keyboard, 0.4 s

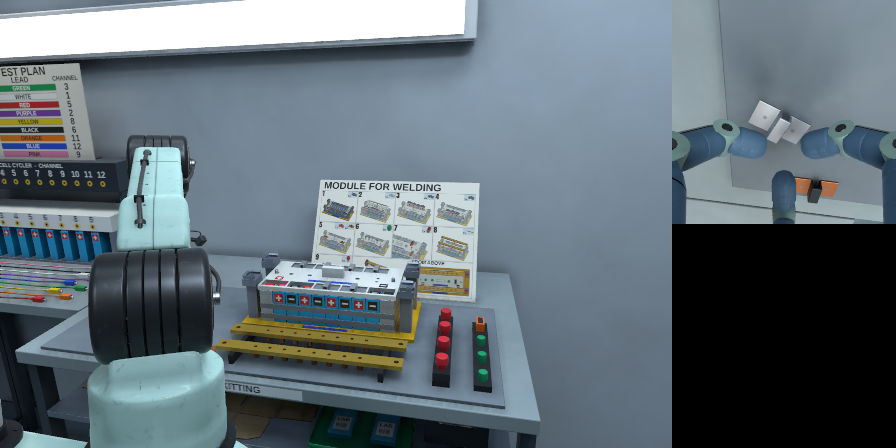R -450 475 1172, -12 99 8, -61 -1 -79, 28, tips 0 -22 133, 19 11 132, -19 11 132. Base. Camera 526, -1 28 96, 100 3 0

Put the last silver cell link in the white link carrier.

> a6 f11 w2 q1 x1
